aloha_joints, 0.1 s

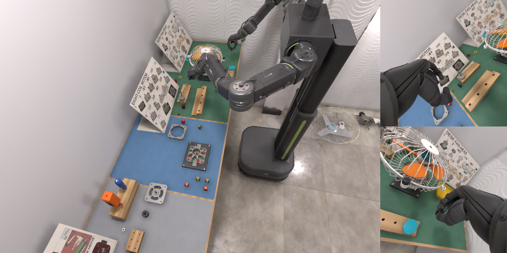R joints 47 86 -83 133 17 -60 91, 392 -336 188, 4 -1 -100, 96 -28 4, 8, tips 12 27 104, 20 48 105, 5 48 105, -8 35 47, -18 35 43. L joints 93 50 -101 111 61 -53 61, 543 126 310, -3 -14 -99, -97 25 0, 12, tips 14 -22 90, 15 -56 92, 5 -37 62, -8 -34 55, -18 -34 49. Torso joints 861. Base. Camera 303 985 1127, 20 -54 -82, -97 -22 -9
[1.622, 0.865, -1.756, 1.934, 1.072, -0.918, 1.061, 0.15, 0.014, -0.022, 0.090, 0.015, -0.056, 0.092, 0.005, -0.037, 0.062, -0.008, -0.034, 0.055, -0.018, -0.034, 0.049, 0.819, 1.494, -1.456, 2.330, 0.299, -1.047, 1.582, 0.10, 0.012, 0.027, 0.104, 0.020, 0.048, 0.105, 0.005, 0.048, 0.105, -0.008, 0.035, 0.047, -0.018, 0.035, 0.043, 0.861, 0.000, 0.000, 0.000]

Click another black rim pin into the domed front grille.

[1.622, 0.865, -1.756, 1.934, 1.072, -0.918, 1.060, 0.14, 0.014, -0.022, 0.090, 0.015, -0.056, 0.091, 0.005, -0.037, 0.062, -0.008, -0.034, 0.056, -0.018, -0.034, 0.049, 0.892, 1.410, -1.378, 2.193, 0.459, -1.161, 1.581, 0.01, 0.014, 0.042, 0.099, 0.019, 0.040, 0.103, 0.005, 0.041, 0.101, -0.008, 0.035, 0.048, -0.018, 0.035, 0.043, 0.861, 0.000, 0.000, 0.000]
